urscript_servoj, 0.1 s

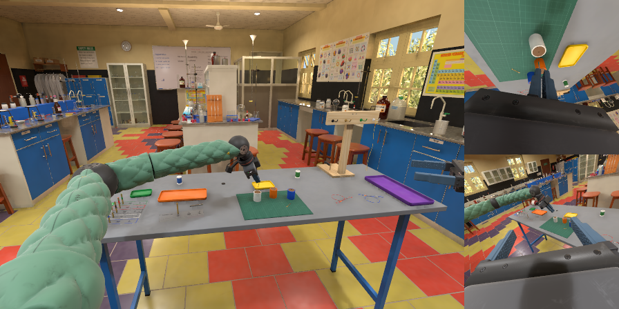R joints 59 11 -24 80 -73 77 -47, 900 51 304, -11 99 -8, 99 11 -2, 110. L joints 84 69 -81 89 -98 61 153, 902 584 115, 53 -10 -84, 65 69 32, 5. Torso joints 589. Camera 135 67 539, 72 62 -32, 66 -76 0
servoj([1.0244, 0.1929, -0.4234, 1.3914, -1.2709, 1.3364, -0.8193]) # right
rq_move(0) # right
servoj([1.4732, 1.2015, -1.4111, 1.5494, -1.7075, 1.0720, 2.6672]) # left
rq_move(244) # left
set_torso([0.589])

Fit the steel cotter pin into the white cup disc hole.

servoj([1.0244, 0.1929, -0.4232, 1.3904, -1.2703, 1.3369, -0.8202]) # right
servoj([1.4099, 1.2414, -1.3815, 1.5562, -1.6416, 0.9152, 2.6929]) # left
rq_move(240) # left
